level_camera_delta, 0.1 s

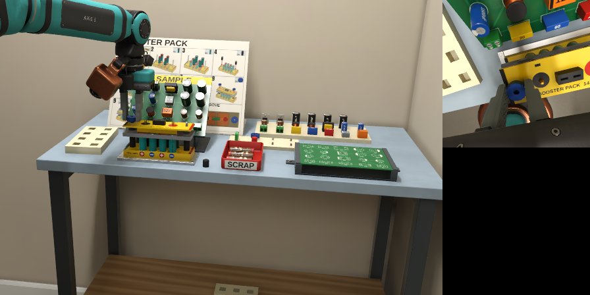R -220 353 1294, 0 100 0, 99 0 -16, 24. Camera 1312, 1 32 95, 100 -3 0

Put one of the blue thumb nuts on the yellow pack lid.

R500501500500505500515
